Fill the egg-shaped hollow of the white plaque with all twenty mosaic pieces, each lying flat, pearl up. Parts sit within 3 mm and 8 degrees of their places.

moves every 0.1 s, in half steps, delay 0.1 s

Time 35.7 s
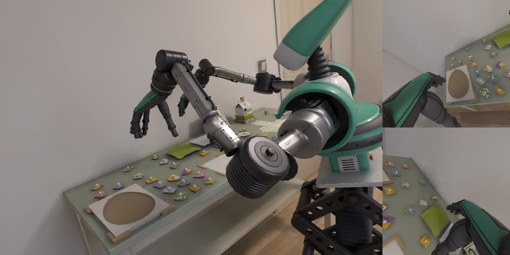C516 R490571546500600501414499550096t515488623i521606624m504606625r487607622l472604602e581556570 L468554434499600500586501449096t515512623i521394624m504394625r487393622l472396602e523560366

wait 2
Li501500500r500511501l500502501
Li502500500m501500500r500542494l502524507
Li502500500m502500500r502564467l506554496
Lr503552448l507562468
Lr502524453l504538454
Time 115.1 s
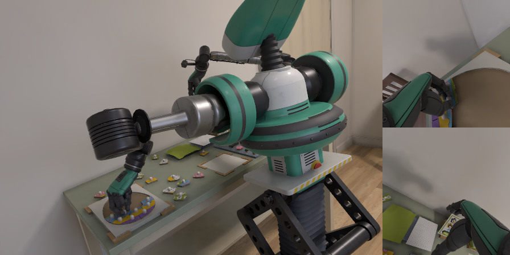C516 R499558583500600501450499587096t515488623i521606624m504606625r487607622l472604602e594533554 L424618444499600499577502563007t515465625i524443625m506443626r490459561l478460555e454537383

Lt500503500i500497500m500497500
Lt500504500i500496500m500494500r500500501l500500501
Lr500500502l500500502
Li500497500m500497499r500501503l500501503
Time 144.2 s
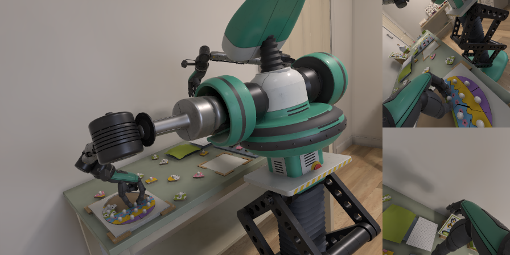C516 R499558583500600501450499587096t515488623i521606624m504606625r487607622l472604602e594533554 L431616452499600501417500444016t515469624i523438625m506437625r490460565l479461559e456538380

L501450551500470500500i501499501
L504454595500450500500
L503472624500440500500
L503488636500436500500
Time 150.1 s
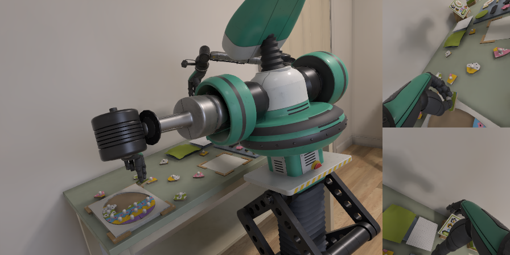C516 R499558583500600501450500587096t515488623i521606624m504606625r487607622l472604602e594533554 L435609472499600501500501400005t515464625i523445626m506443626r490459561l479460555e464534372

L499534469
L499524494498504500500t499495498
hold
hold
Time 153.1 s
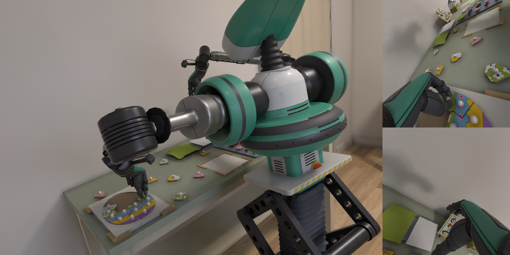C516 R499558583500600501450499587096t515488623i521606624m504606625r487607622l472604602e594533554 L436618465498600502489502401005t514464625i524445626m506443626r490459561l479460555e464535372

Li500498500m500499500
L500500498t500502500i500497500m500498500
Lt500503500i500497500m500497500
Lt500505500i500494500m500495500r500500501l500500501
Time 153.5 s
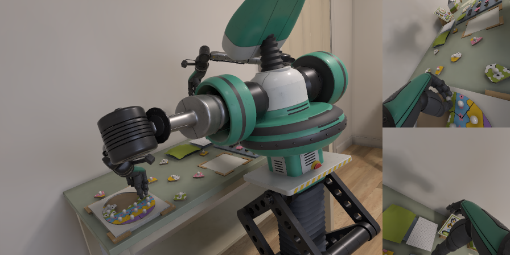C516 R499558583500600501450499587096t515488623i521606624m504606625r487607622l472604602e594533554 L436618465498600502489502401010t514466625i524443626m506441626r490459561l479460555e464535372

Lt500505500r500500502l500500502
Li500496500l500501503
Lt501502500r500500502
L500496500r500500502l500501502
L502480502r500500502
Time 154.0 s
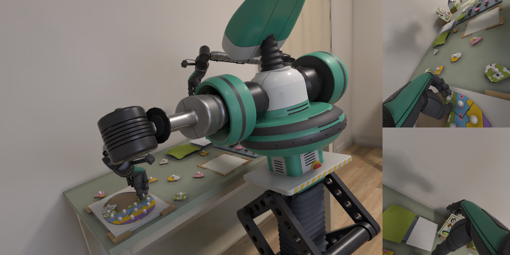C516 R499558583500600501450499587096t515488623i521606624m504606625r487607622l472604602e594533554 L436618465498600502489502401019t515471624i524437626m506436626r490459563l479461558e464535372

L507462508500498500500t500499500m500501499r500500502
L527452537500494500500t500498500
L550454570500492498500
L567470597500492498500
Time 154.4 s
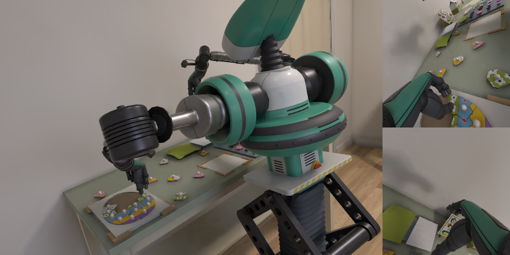C516 R499558583500600501450499587096t515488623i521606624m504606625r487607622l472604602e594533554 L440610470498600502491502400017t515470624i524437626m506437625r490459565l478461559e463534373

L571488606500490500500
L574498609500490500500
L574498609500490500500
L575498607500490500500
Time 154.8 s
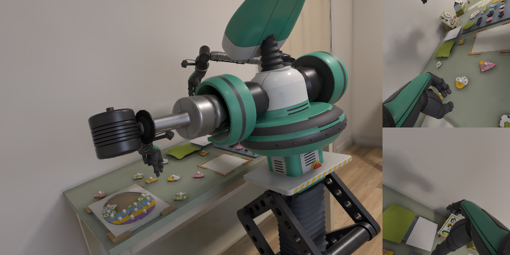C516 R499558583500600501450499587096t515488623i521606624m504606625r487607622l472604602e594533554 L454608491498600501497501400017t515469624i524437626m506438625r490459566l478461559e450541387

L575500607500488498500
L574500609500488498500
L574500609500488500500e465564638
L576498609500490500500
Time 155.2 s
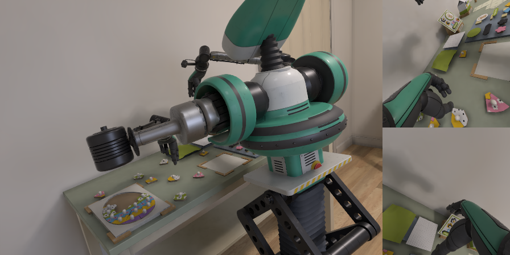C516 R499558583500600501450499587096t515488623i521606624m504606625r487607622l472604602e594533554 L470608513500600500505500400017t515469624i524437626m506438625r490459566l478461559e440555413

L577498607500490500500
L577500607500490500500
L575500605502490500500
L571500598502492500500
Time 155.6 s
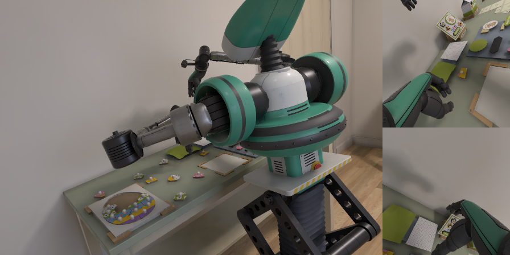C516 R499558583500600501450499587096t515488623i521606624m504606625r487607622l472604602e594533554 L485608535500600500513500401017t515469624i524437626m506438625r490459566l478461559e442565442

L561502585500492500500e540514605
L542508559
L525512534502496502500
L510514512
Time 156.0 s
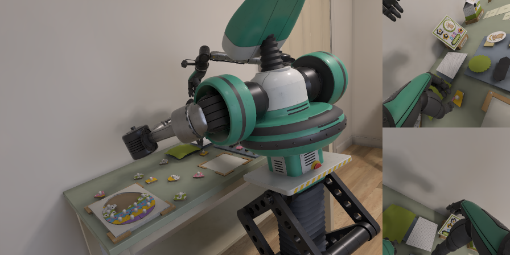C516 R499558583500600501450499587096t515488623i521606624m504606625r487607622l472604602e594533554 L496609551500600499517499402017t515469624i524437626m506438625r490459566l478461559e449567458

L502504502502500500500
hold
hold
hold
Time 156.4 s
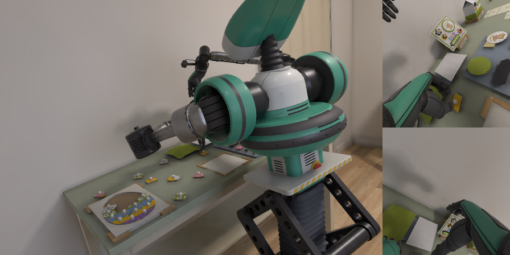C516 R499558583500600501450499587096t515488623i521606624m504606625r487607622l472604602e594533554 L497610551500600500518500402017t515469624i524437626m506438625r490459566l478461559e449568459

hold
L500500500
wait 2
L500518498
L498536498500500498500
L498546498
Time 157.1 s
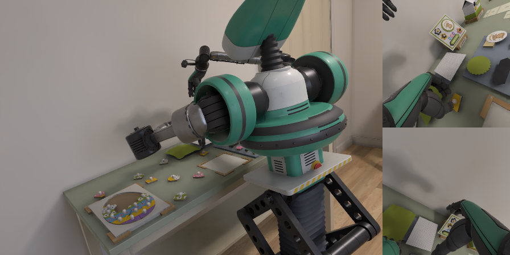C516 R499558583500600501450499587096t515488623i521606624m504606625r487607622l472604602e594533554 L497613551500600500518500402017t515469624i524437626m506438625r490459566l478461559e450569458

L498542500
L500530498
L500516500
hold
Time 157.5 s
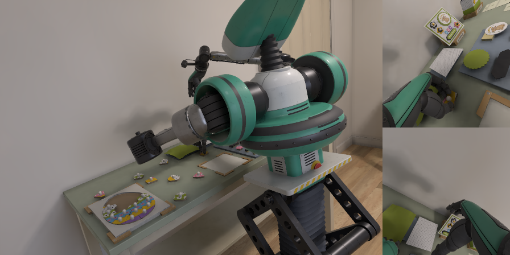C516 R499558583500600501450499587096t515488623i521606624m504606625r487607622l472604602e594533554 L497620551500600500518500402016t515469624i524438625m506438625r490459566l478461559e450572457

L500502500t500497500i500503500m500502500
Lt500495500i500505500m500504500
Lt500495500m500504500
Lt500495500i500505500m500504500
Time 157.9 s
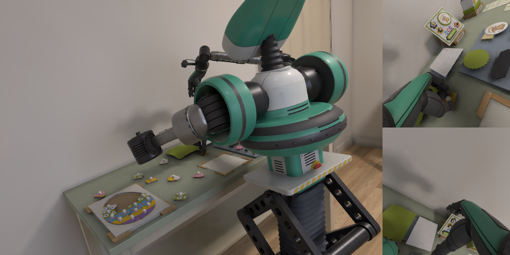C516 R499558583500600501450499587096t515488623i521606624m504606625r487607622l472604602e594533554 L497620551500600500518500402009t515466625i524441626m506441625r490459566l478461559e450572457

Lt500498499i500502499m500501500
Lt500496498i500502499m500501499r500500498l501500499
L500502500r500500497l501499498
L500498500t500496499i500502500m500503499
L500490500r500500497l500500498
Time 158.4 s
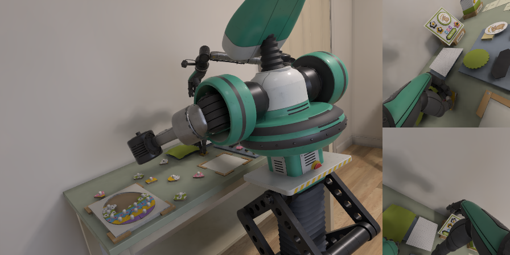C516 R499558583500600501450499587096t515488623i521606624m504606625r487607622l472604602e594533554 L497620551500600500518500402006t515464624i524444625m506442625r490459563l479461558e450572457

L497472497500502500500l500500498
L488454489500506500500
L460446460500512500500e466464451
L430450429498516500500e452456410
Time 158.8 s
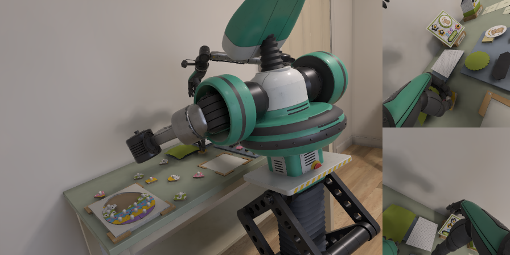C516 R499558583500600501450499587096t515488623i521606624m504606625r487607622l472604602e594533554 L495614550500600500515500401005t515464624i524444625m506442625r490459561l479460555e447568453

L405466409498518500500e452456375
L399482402500520498500
L399494400500522498500
L399498400498522500500
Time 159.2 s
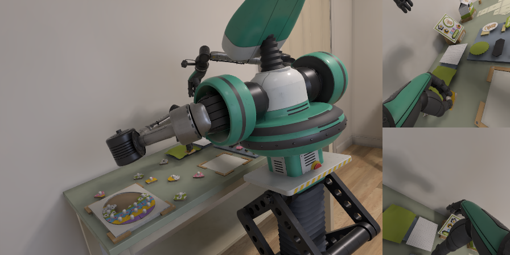C516 R499558583500600501450499586096t515488623i521606624m504606625r487607622l472604602e594533554 L476608532500600501502501400005t515464624i524444625m506442625r490459561l479460555e440560426

L399500402498520500500
L399500402498520500500
L397500401500520500500
L397500401500520500500
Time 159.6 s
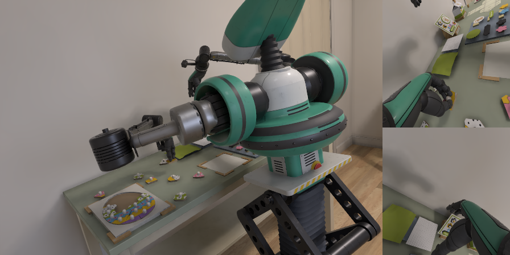C516 R499558583500600501450499587096t515488623i521606624m504606625r487607622l472604602e594533554 L455608512500600500487500401005t515464624i524444625m506442625r490459561l479460555e443550402

L399500402498520500500
L401500402498522500500
L401500402498522500500
L401500402500522500500
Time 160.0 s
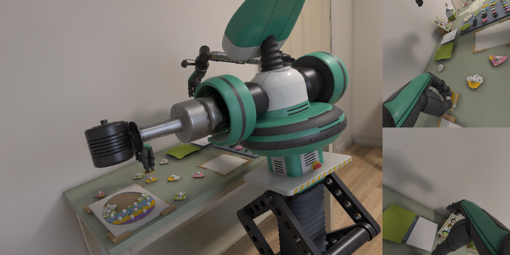C516 R499558583500600501450499587096t515488623i521606624m504606625r487607622l472604602e594533554 L434608492500600500473500404005t515464624i524444625m506442625r490459561l479460555e449542390

L401500402500522500500
L401502402500522500500e504506491
L407508410498520500500
L421518423498518500500
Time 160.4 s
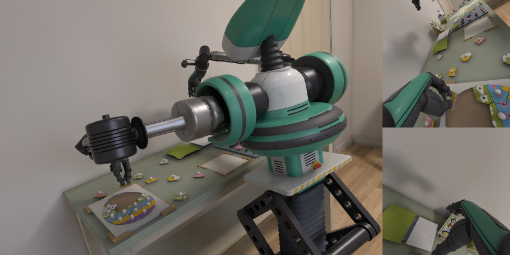C516 R499558583500600501450499587096t515488623i521606624m504606625r487607622l472604602e594533554 L414608472500600500459500409005t515464624i524444625m506442625r490459561l479460555e450542387

L453532453498512500500
L482534482
L498524498
hold
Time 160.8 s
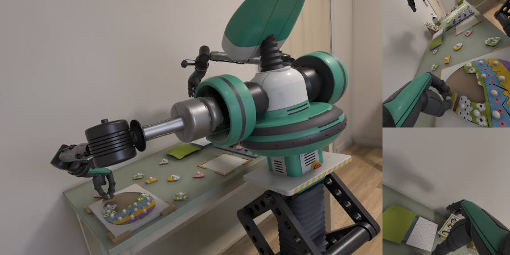C516 R499558583500600501450499587096t515488623i521606624m504606625r487607622l472604602e594533554 L405614463501600500453500412005t515464624i524444625m506442625r490459561l479460555e449544389

hold
hold
hold
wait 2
L500500500502502498500
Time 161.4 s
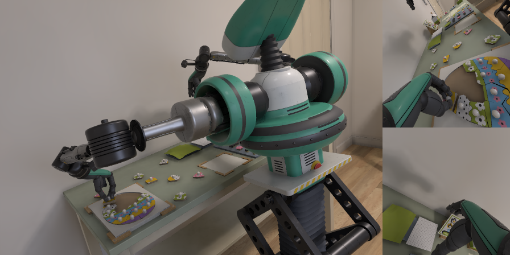C516 R499558583500600501450499587096t515488623i521606624m504606625r487607622l472604602e594533554 L405614464500600500453500412005t515464624i524444625m506442625r490459561l479460555e449544389

L500502502503504497500
L500510502503504497500
L500518500
L499516496
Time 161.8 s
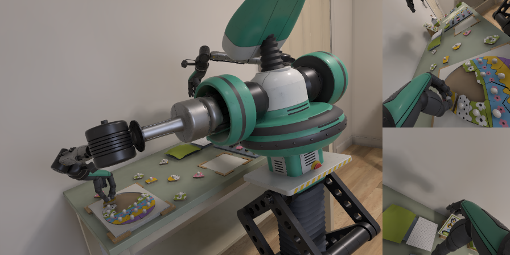C516 R499558583500600501450499587096t515488623i521606624m504606625r487607622l472604602e594533554 L405616464502600501451502413005t515464624i524444625m506442625r490459561l479460555e448544391

L497508493
L497502493
Lt501497499m500502499
L500500500t500499500m500501500
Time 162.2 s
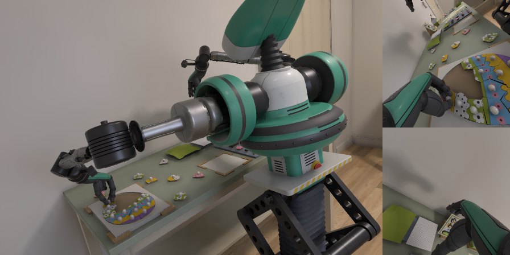C516 R499558583500600501450499587096t515488623i521606624m504606625r487607622l472604602e594533554 L405618463502600501451502413005t515464624i524444625m506442625r490459561l479460555e448545391

Lt500501500i500499500m500499500
Lt500501500i500498500m500498500
Lt500502500i500497500m500498500
Lt500503500i500497500m500497500
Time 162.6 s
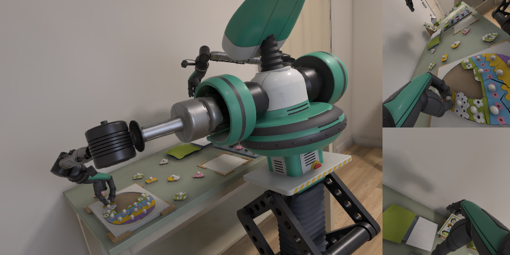C516 R499558583500600501450499587096t515488623i521606624m504606625r487607622l472604602e594533554 L405618463502600501451502413008t515465624i524443625m506440625r490459561l479460555e448545391

Lt500503500i500495500m500497500r500500501
Lt500503500r500500502l500500502
Li500497500l500501502
Lr500500502l500501502
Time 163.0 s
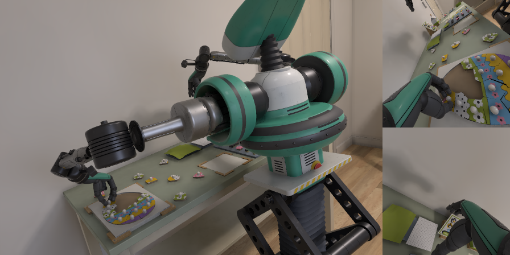C516 R499558583500600501450499587096t515488623i521606624m504606625r487607622l472604602e594533554 L405618463502600501451502413016t515469624i524438625m506438625r490459563l478461557e448545391

L500496500500498500500r500500502l500500502
L500480500500494500500r500500502
L497462505500486500500r500500502
L482454527498458500500l501500501
L466456554498430502500
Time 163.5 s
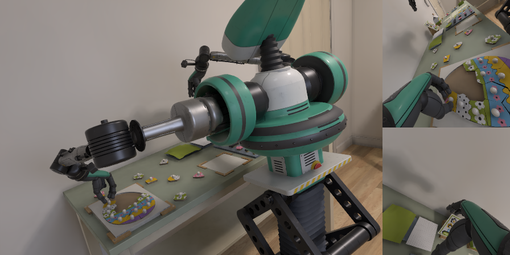C516 R499558583500600501450499587096t515488623i521606624m504606625r487607622l472604602e594533554 L404613464502600501458502409016t515469624i524437625m506437625r490460565l478461559e449543389

L451470573497414503500
L445484580497412503500
L448496579499416504500
L454502570501424504500
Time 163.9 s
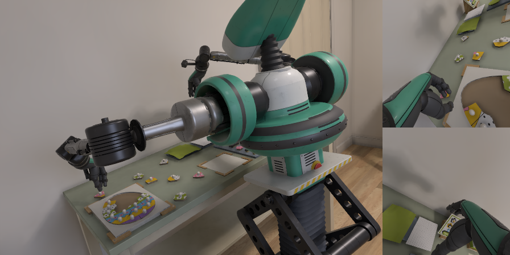C516 R499558583500600501450499587096t515488623i521606624m504606625r487607622l472604602e594533554 L394608478501600499515499401016t515469624i524437625m506437625r490460566l479461559e447544392

L468508550501444504500
L481512529502464502500
L493510513500482502500
hold
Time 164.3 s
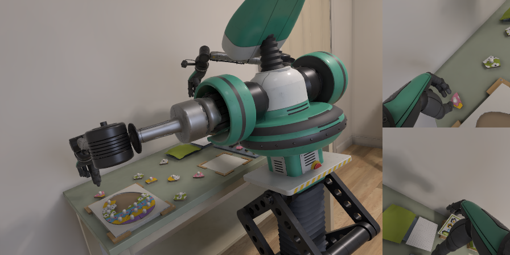C516 R499558583500600501450499587096t515488623i521606624m504606625r487607622l472604602e594533554 L388609487501600500549500413016t515469624i524437625m506437625r490460566l479461559e445547396

hold
hold
hold
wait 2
L498518498
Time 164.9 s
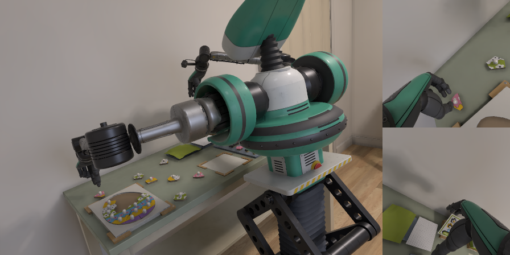C516 R499558583500600501450499587096t515488623i521606624m504606625r487607622l472604602e594533554 L388610487500600500550500413016t515469624i524437625m506437625r490460566l479461559e445547396

L499536496
L499548496
L498544498
L500530500
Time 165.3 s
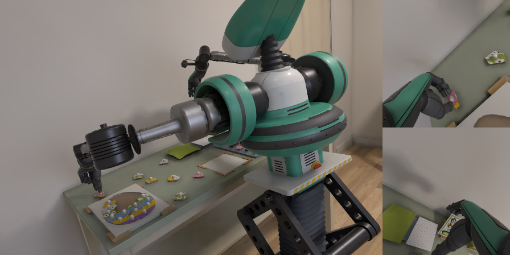C516 R499558583500600501450499587096t515488623i521606624m504606625r487607622l472604602e594533554 L388618487500600500550500413016t515469624i524437625m506437625r490460566l479461559e444548398

L502516500
hold
Lt500498500i500503500m500502500
Lt500496500i500504500m500505500
Lt500496500i500505500
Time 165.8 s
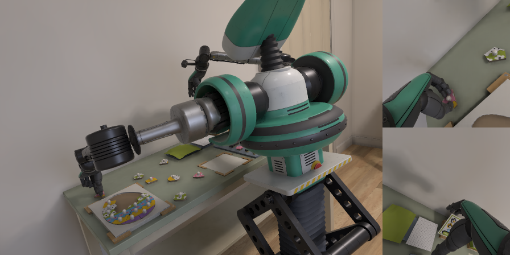C516 R499558583500600501450499587096t515488623i521606624m504606625r487607622l472604602e594533554 L388620487500600500550500413014t515468624i524439625m506438625r490460566l479461559e444549398

Lt500496500i500505500m500505500
Lt500496500
Lt500498499i499501499m500501499
Lt500497499m500501499r500500498l500500498
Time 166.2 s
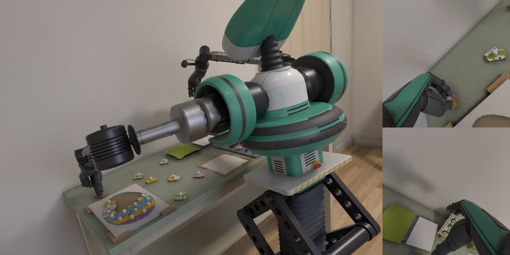C516 R499558583500600501450499587096t515488623i521606624m504606625r487607622l472604602e594533554 L388620487500600500550500413006t515465625i524443626m506443626r490460566l479461559e444549398

L500498500t500496499i499502500m500503499r500500497
L500490500502498500500l500500497
L502472498502496500500i500503500r500500497
L510454490500490500500
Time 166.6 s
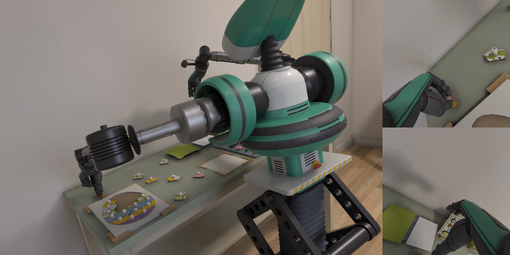C516 R499558583500600501450499587096t515488623i521606624m504606625r487607622l472604602e594533554 L388619487500600500551500414006t515464624i523444626m507443625r490460563l479461557e445548397

L538444465500480500500
L570448442500470500500i500501499r499499499l500499499
L585474429500466500500e551450425
L580504434500468498500
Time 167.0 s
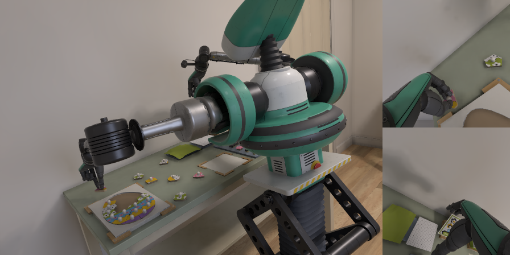C516 R499558583500600501450500586096t515488623i521606624m504606625r487607622l472604602e594533554 L398609479499600500563501423005t515464624i524444625m507443625r490459561l479460556e452539384

L550528458500480498500
L520536482498492498500
L502526498498498498500
hold
